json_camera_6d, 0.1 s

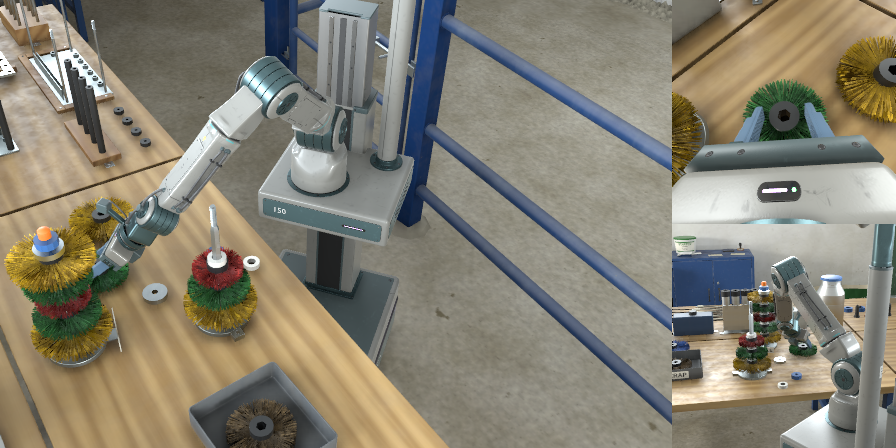R -528 86 1554, -73 46 51, 12 -64 76, 59. Base. Camera 1944, 5 -76 -65
{"arm": {"position": [-0.528, 0.086, 1.554], "rotation": [-0.675, -0.610, -0.416, 0.118, -0.645, 0.755], "gripper": 0.059}, "base": [0.000, 0.000, 0.000]}

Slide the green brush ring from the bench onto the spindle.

{"arm": {"position": [-0.528, 0.086, 1.554], "rotation": [-0.675, -0.610, -0.415, 0.118, -0.645, 0.755], "gripper": 0.059}, "base": [0.000, 0.000, 0.000]}
